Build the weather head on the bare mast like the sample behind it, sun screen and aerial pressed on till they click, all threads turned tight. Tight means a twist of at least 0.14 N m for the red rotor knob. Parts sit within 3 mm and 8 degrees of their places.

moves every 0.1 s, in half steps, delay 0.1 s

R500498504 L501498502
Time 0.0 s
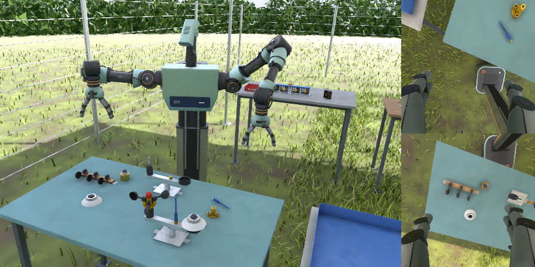C521 R373627636500600500600500496126t500425646i512574647m488574647e349590709 L575653619500600500400500504126t500575645i512426647m488426647e602546676

R500496504e500496500 L501496502
R500486504e500488500 L501488502e499488498
R502476504e500476500 L502474504e499476498
R502464504e500464500 L502462504e499464498
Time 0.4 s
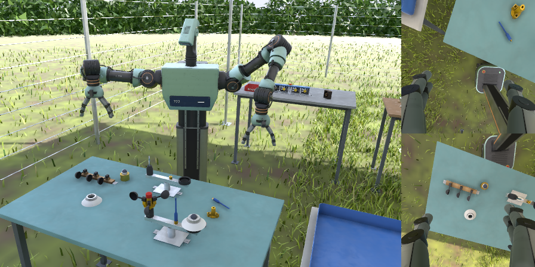C521 R373624636500600500600500496126t500425646i512574647m488574647e349588709 L575651619500600500400500504126t500575645i512426647m488426647e602543676

R502454504e502442504 L502454504e497456499
R500444504e506408513 L501446502e498452501
R499444503e506406513 L501446502e497452504
R502452504e504434505 L502452504e498456501
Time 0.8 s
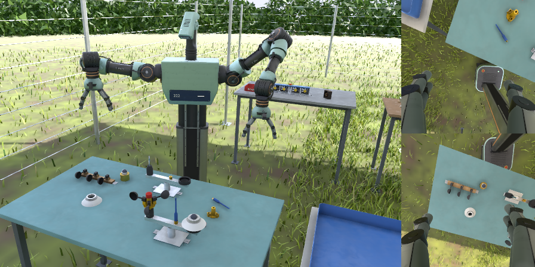C521 R373612636500600500600500495126t500425646i512574647m488574647e350572710 L575639619500600500400500504126t500575645i512426647m488426647e602533676

R502458504e500454500 L502456504e499458498
R501456502e500452500 L501454502e499456498
R499454503e500452500 L501454502e498454496
R500454504e500454500 L501454502e498454496
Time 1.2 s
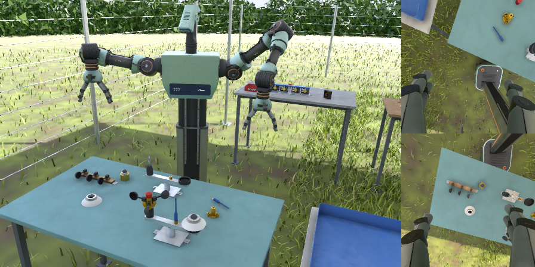C521 R373603636500600500600500496126t500425646i512574647m488574647e350562711 L575630619500600500400500504126t500575645i512426647m488426647e602524677

R500458504e499464498 L502460504e498458496
R502456504e500460500 L502458504e498458496
R502454504e501450502 L502456504e499456498
R502454504e500452500 L501454502e496454497
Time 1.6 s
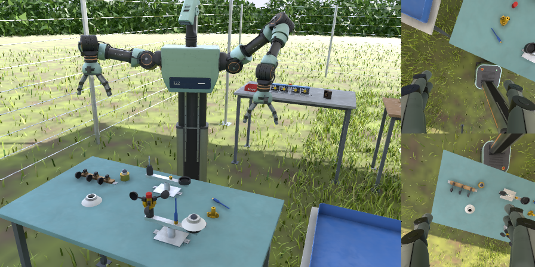C521 R373594636500600500600500496126t500425646i512574647m488574647e350553710 L575621619500600500400500504126t500575645i512426647m488426647e602516677

R500456504e499458498 L501456502e496454497
R500456504e500456500 L501456502e496456497
R499456503e500454500 L501456502e499458498
R502460504e499464498 L502458504e499458498
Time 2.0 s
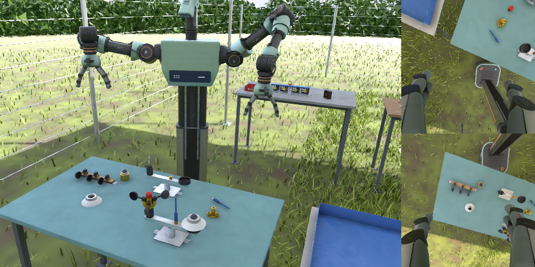C521 R373586636500600500600500496126t500425646i512574647m488574647e350544710 L575613619500600500400500504126t500575645i512426647m488426647e602506676

R502466504e495500489 L502466504e499460494
R502474504e494516487 L502474504e497466490
R499488503
hold
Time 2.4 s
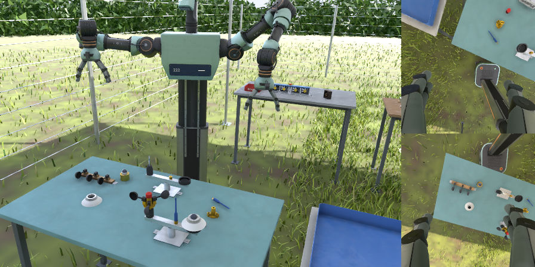C521 R373581636500600500600500496126t500425646i512574647m488574647e349545708 L575608619500600500400500504126t500575645i512426647m488426647e602500675

L501498502
hold
L502496504
hold
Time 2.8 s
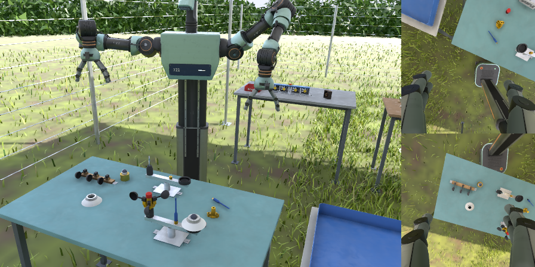C521 R373581636500600500600500496126t500425646i512574647m488574647e349545709 L575608619500600500400500504126t500575645i512426647m488426647e602500675

B502504501
R500498504 B505513504
B509524507
B513535509
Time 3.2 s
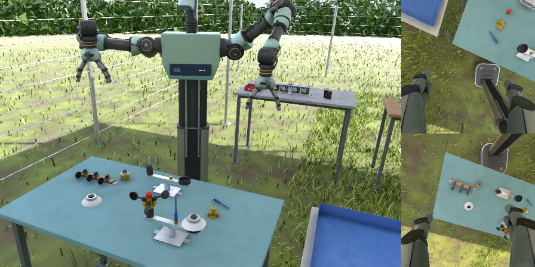C521 R376582634501600500600499497126t500425646i512574647m488574647e354544705 L579607618501600500400501504126t500575645i512426647m488426647e607500674

B517545512
B519552514
B521558516
B523563518
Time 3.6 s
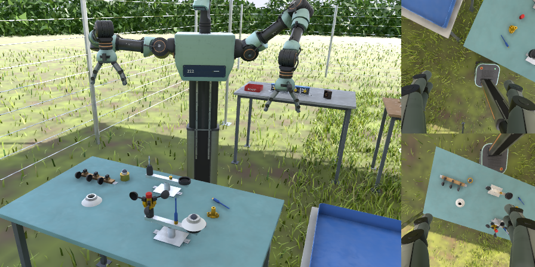C521 R403581620500600500600500501126t500425646i512574647m488574647e375544692 L606608613500600500400500499126t500575645i512426647m488426647e630501671

B524565518
B524565518
B523563518
B521558517
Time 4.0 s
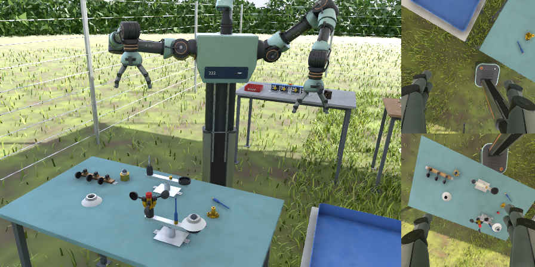C521 R439581603500600500600500506126t500425646i512574647m488574647e404544675 L642608608500600500400500494126t500575645i512426647m488426647e659500667

B519552515
B517544512
B514536510
B510526507
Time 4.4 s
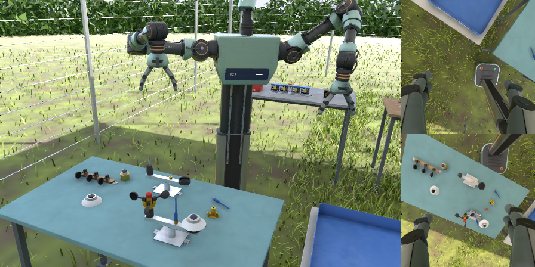C521 R460581595499600500600501510126t500425646i512574647m488574647e425544664 L662608606499600500400499490126t500575645i512426647m488426647e680500666

B506515504
hold
hold
hold
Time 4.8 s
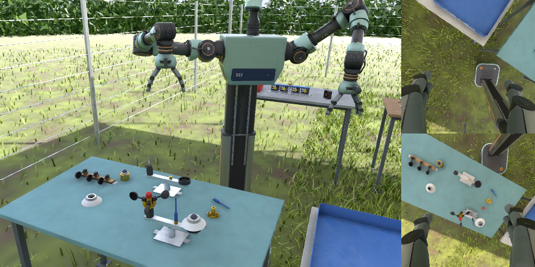C521 R464581593500600500599500510126t500425646i512574647m488574647e429545661 L666608606500600500401500490126t500575645i512426647m488426647e684500666

hold
hold
hold
hold
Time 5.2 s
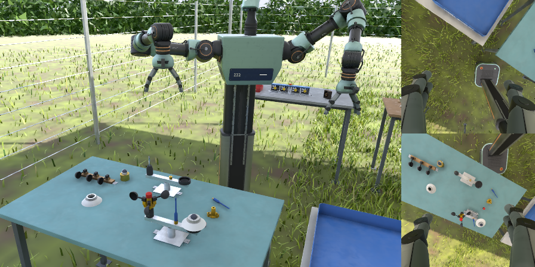C521 R463581593500600500599500510126t500425646i512574647m488574647e429544661 L666608606500600500401500490126t500575645i512426647m488426647e684500665

hold
hold
hold
R497500505
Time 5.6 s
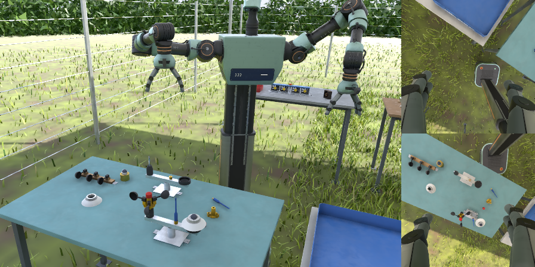C521 R463581593500600500599500510126t500425646i512574647m488574647e429544661 L666608606500600500401500490126t500575645i512426647m488426647e684500666

R501504502
R504512499498504501500e502512493
R508524493497508499500e499532490
R511536488497510497500e500542487
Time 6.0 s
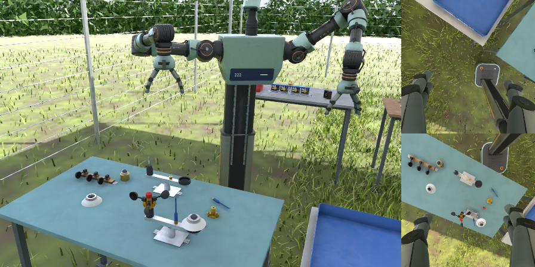C521 R464584592500600499600500508126t500425646i512574647m488574647e429547661 L666608606500600500401500490126t500575645i512426647m488426647e684500666

R514548483495512497500e501544489
R517558482492516496500e505556484
R523566480492520494500e508564485
R531574480492522494500e508580487
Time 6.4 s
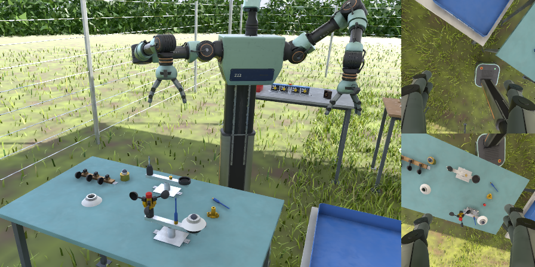C521 R469598587504600495600496494126t500425646i512574647m488574647e429558658 L665608606500600500401500490126t500575645i512426647m488426647e684501666

R538578480491524492500
R542584480491528490500
R547586483490530488500
R552586486489534487500
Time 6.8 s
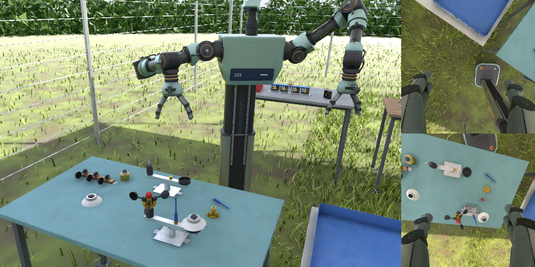C521 R478616582509599487596488475126t500425646i512574647m488574647e434576656 L666608605500600500401500490126t500575645i512426647m488426647e684500666

R556582491489536485500
R557576494488536483500
R560574498490538482500
R559566500490540482500
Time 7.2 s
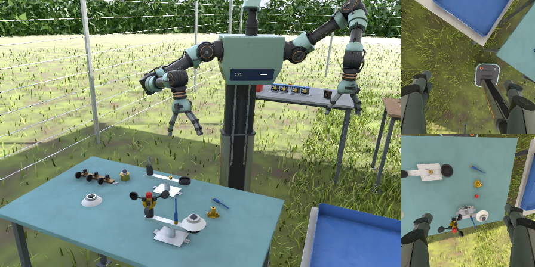C521 R488631580515596478586476454126t500425646i512574647m488574647e442596660 L666608606500600500401500490126t500575645i512426647m488426647e684500666

R558558503492540482500
R554554506492540482500
R549546510492538482500
R543538511495536483500
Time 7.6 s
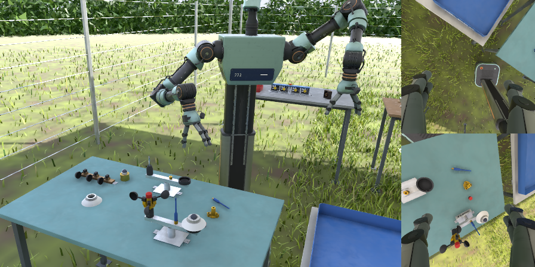C521 R501643580520592466563461432126t500425646i512574647m488574647e454611668 L666608606500600500401500490126t500575645i512426647m488426647e684500666

R537530511495534485500
R532524509496530487500
R528520508496526487500
R521516508499522490500
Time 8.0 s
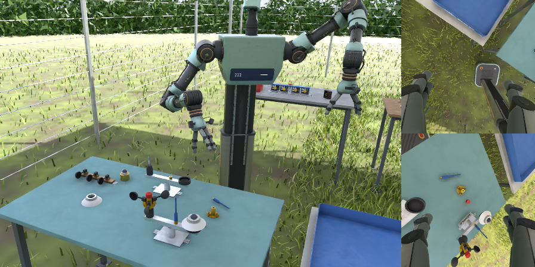C521 R507648582521589460545455423126t500425646i512574647m488574647e465619675 L666608606500600500401500490126t500575645i512426647m488426647e684500666

R513510508499516492500
R508506506498512494500
R503502503
hold
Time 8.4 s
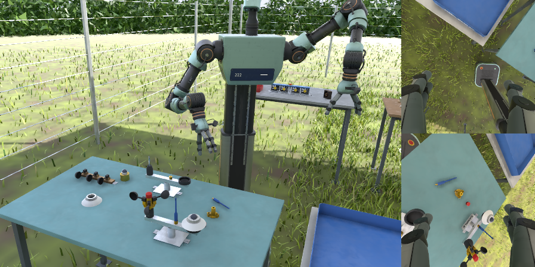C521 R509650582521588458536453419126t500425646i512574647m488574647e469622678 L666608606500600500401500490126t500575645i512426647m488426647e684500665

R499498503500500500500
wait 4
R499498504
hold
hold
